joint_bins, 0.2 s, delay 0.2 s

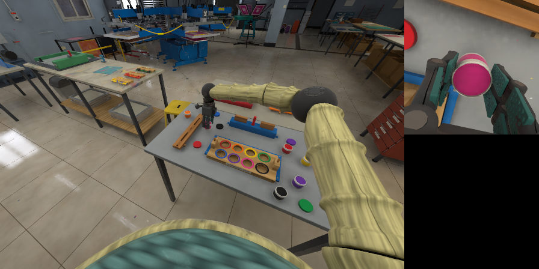R joints 99 4 68 68 107 73 -18, 853 160 87, 1 1 -100, 98 -21 0, 48. Torso joints 686. Base. Head 14 43. Camera 131 21 679, 70 18 -69, 24 -97 0

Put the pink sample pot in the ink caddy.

137 145 128 155 127 127 137 88 128 128 128 128 128 128
